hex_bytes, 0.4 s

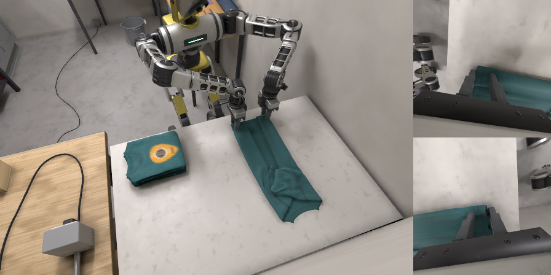R 110 835 641, 3 99 -10, -29 10 95, 32. L 261 835 690, 3 99 -10, 29 -11 -95, 31. Base. Camera 856, -2 83 56, 100 3 0

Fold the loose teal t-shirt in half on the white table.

7F880083A800800800B4A7FF7F9848800800800B89800800800
